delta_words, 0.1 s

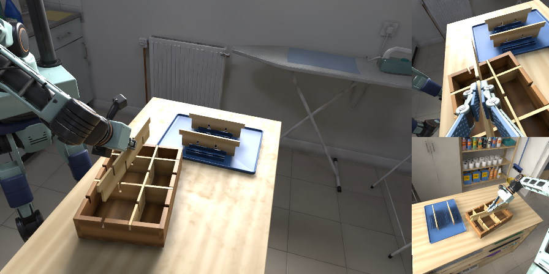R -178 524 670, 16 71 69, 97 0 -22, 5. Base. Camera 699, 4 59 81, 100 -7 0

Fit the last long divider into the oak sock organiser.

R left 18 down 13 near 17 ccw 7 close 5
